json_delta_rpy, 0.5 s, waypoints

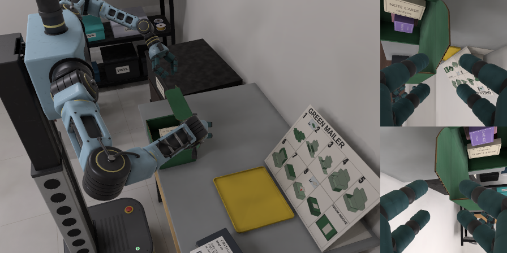R 426 -198 1028, 28 69 -67, -93 36 -2, 30, tips 19 -23 131, 19 23 131, -19 23 131, -19 -23 131. L 436 193 1027, 25 -70 -67, 95 32 2, 29, tips 18 23 131, 19 -22 131, -19 -23 131, -19 22 131. Base. Camera 145 -1023 1815, 22 72 -66, 95 -31 -2

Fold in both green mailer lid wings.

{"right": {"position": {"x": -0.4, "y": 0.5, "z": -45.4}, "rotation": {"roll": 0.0, "pitch": 0.0, "yaw": 0.1}, "grip": 0.26, "thumb": {"thumb_x": 0.0, "thumb_y": 0.1, "thumb_z": 0.0}, "middle": {"middle_x": 0.0, "middle_y": 0.1, "middle_z": 0.0}}, "left": {"position": {"x": -0.1, "y": 0.0, "z": -45.4}, "thumb": {"thumb_x": 0.0, "thumb_y": -0.7, "thumb_z": 0.0}, "index": {"index_x": 0.0, "index_y": -0.3, "index_z": 0.1}, "middle": {"middle_x": 0.0, "middle_y": -0.3, "middle_z": -0.3}, "ring": {"ring_x": 0.0, "ring_y": 0.3, "ring_z": 0.1}}, "base": {"forward": 0.0, "left": -0.1, "turn_left": 0.0}}
